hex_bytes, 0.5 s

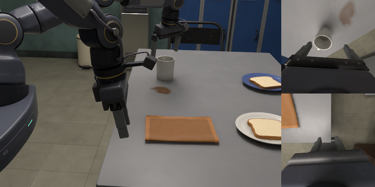R -34 370 639, 20 98 0, -1 1 -100, 45. L 107 393 1314, -9 98 20, -82 4 -56, 110. Camera 532, 0 41 91, 100 -1 0

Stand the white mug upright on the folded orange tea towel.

7948877E88008008019667D772FB448F758BBAC000
